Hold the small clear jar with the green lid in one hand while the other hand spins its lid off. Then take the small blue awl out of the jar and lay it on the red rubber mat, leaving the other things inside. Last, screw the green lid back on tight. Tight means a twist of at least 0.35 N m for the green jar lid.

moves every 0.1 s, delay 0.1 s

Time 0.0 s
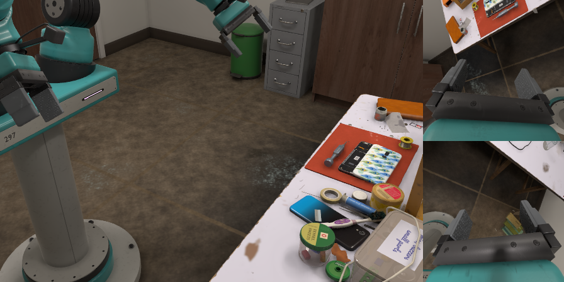C532 R429592407548578460496456410094 L530595514564570469425550457094

hold
R506505496503499498500 L500501494504507497500
R516512490507497495496 L501502485510518492500
R524518484512495492500 L501503476516528488500
R528521483516494488500 L500502472519534485500
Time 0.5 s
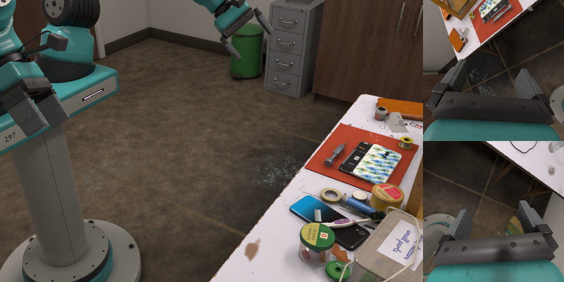C532 R434595404553578467497463407090 L531596510564568464423559476094

R529521482518493485500 L500503468521538483500
R527518485518492484497 L501503469520538482497
R527516483518490482500 L501504466520538481500
R528516483519487479500 L501504463519539481495
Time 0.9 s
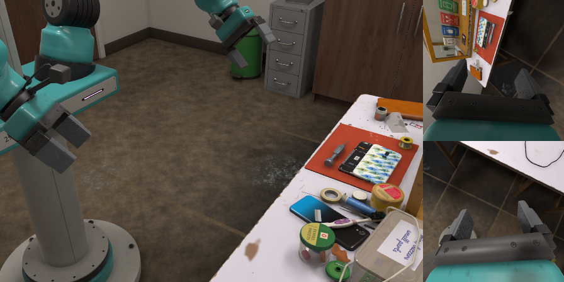C532 R446604396572569494502489401087 L531597497557566451446575537091

R529517483519485477500 L500505456516536484500
R529517483518483475496 L500506450512531488500
R527517483516482475500 L500506446507523494500
R527517482514482474500 L501506445502515500497
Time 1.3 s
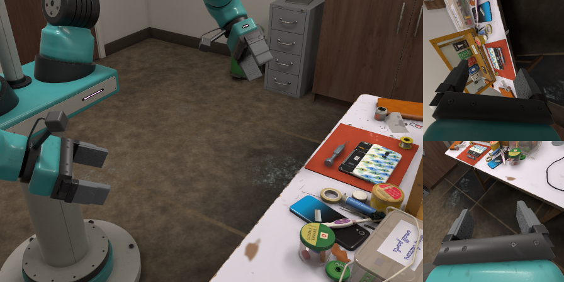C532 R458611389588539528526511404083 L531600477543567439490570570089

R528518481512481473500 L501506445500511503500
R527518481509481473500 L501505448499509504500
R528521487506482475497 L501505447500510503500
R531525499504482478500 L501505445502513500500
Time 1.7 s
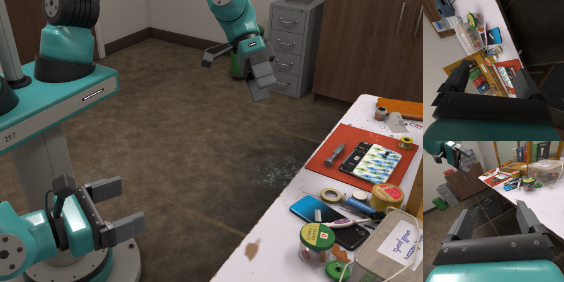C532 R470619381583498556556509418080 L532603453530568433501569572086

R529523510502487485500 L501506450505519493500
R523519514501494493500 L501506455509528483497
R515511512 L501505463512534475500
L501504471514535471500
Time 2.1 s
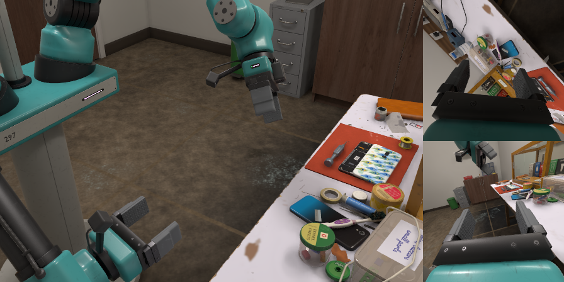C532 R481628385571483568569500428080 L532606432518572433538557573083

L501503478514534471500
L501503481514534471500
L502503483515535471500
L501503483516535471500
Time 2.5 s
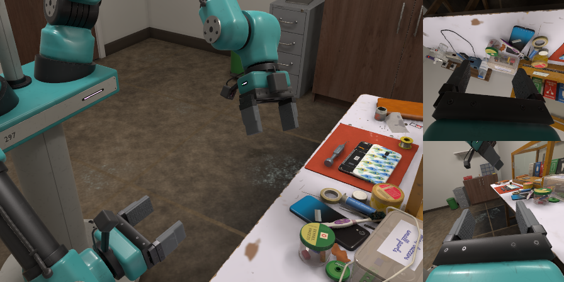C532 R482628386571482568569500428080 L532607423518579441588514546083

L501503484515534471500
L502503484515534471500
L502502483516535471497
L502502483517534473500
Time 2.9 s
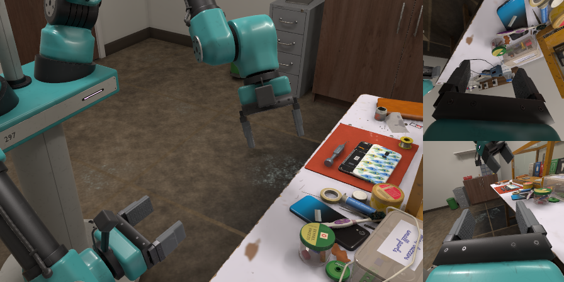C532 R482628386571482568569500428080 L533608415525583449594467493083

L503502483518534472500
L503503483517534472500
L503503482518533473500
L503504481519533473500
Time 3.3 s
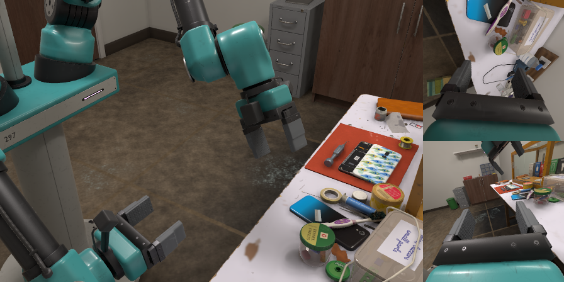C532 R482628386571482568569500428080 L534609408536583457556444439080

L504504480519533472500
L506506479519533471500
L507508479520531472500
L509512479522531472500
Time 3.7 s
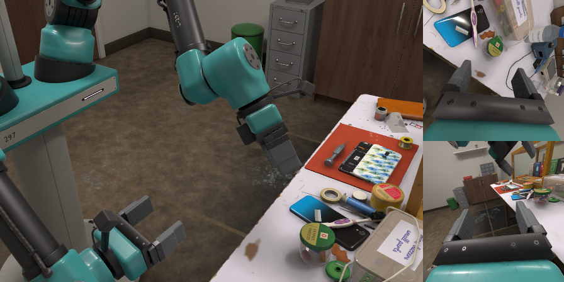C532 R482628386571482568569500428080 L536612399549577460494457410080

L512517480520528474500
L517524482518524476500
L518527485513517482500
L515526489505507492500
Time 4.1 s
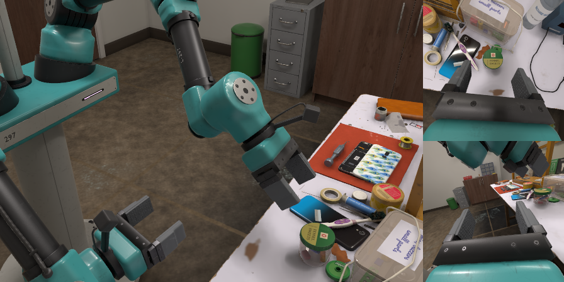C532 R482628386571482568569500428080 L542620391561568460449496414080

L511519494
L505509497
hold
L500500500500500500500
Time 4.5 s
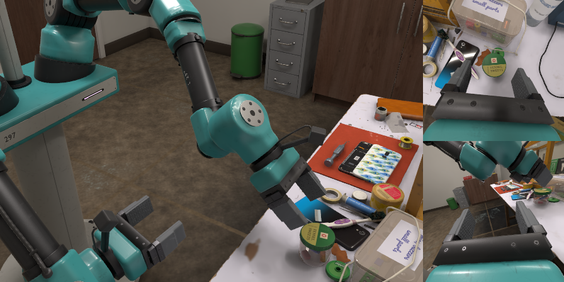C532 R482628386571482568569500428080 L546626388563567460446500416080

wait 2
L505507495
L510514490
L513519488
L514518488
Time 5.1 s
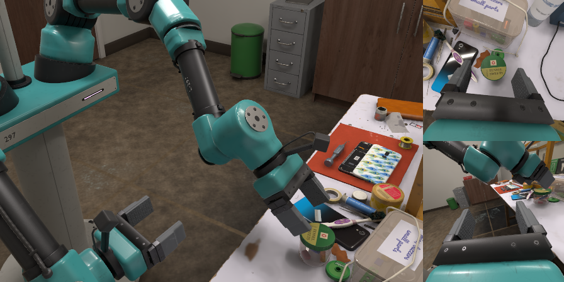C532 R482628386571482568569500428080 L548630386563567460446500416080

L511516490
L509511493500500500460
L505505496500500500460
L501502498500500500460
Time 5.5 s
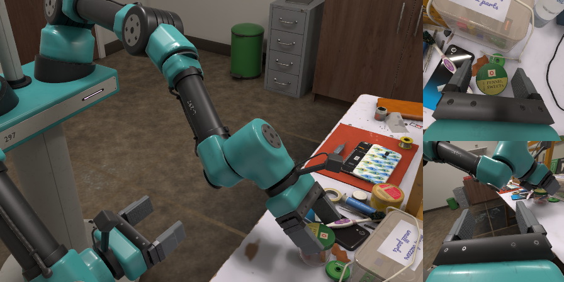C532 R482628386571482568569500428080 L553636382562567460446500416074

L500500500500500499460
L500500500500500499490
L501500500500500500490
L500498500500500500490
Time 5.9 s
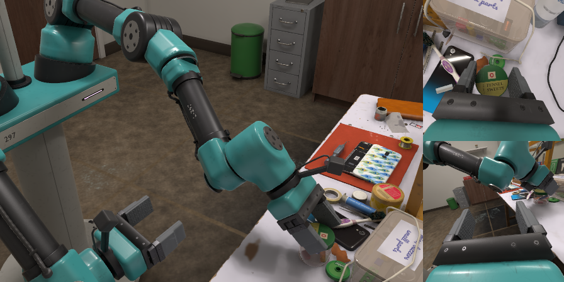C532 R482628386571482568569500428080 L553637382563567460446500416061

L497489502
L493478504
L485470505
L474469505500501501500
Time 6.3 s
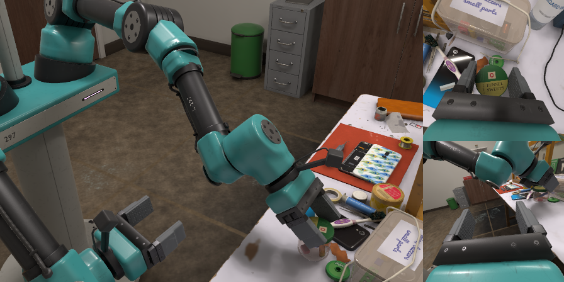C532 R482628386571482568569500428080 L552632383563566460446500416061

L463475505500502501500
L455487505500503501500
L450493504500504500500
L450495504500504501500
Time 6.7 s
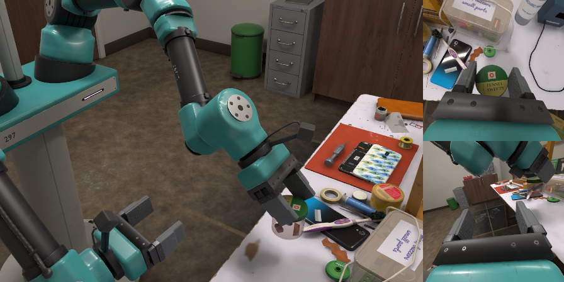C532 R482628386571482568569500428080 L537622385562567458444500417061

L451496503500503501500
L450495503501503501500
L450496503501503500500
L451495503500503500500
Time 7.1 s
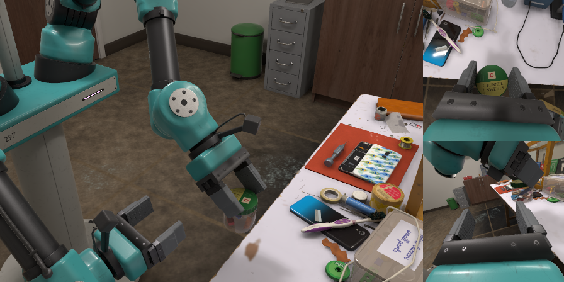C532 R482628386571482568569500428080 L515619386559567455440500420061

L454496503500503501500
L458496502500503501500
L468498501500502500500
L476499501500502500500
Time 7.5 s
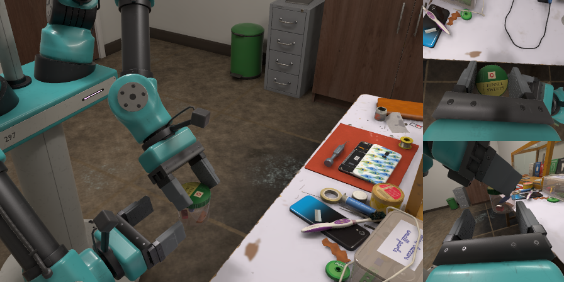C532 R482628386571482568569500428080 L495617387557567452436500423061

L488499501
L497499500
hold
hold
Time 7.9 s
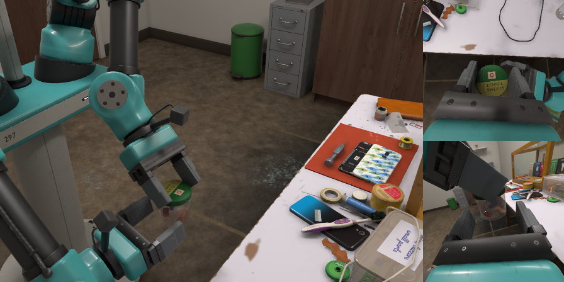C532 R482628386571482568569500428080 L489617388556567451435500424061

hold
R509498508
R517496516500500500497
R519495519
R515496515
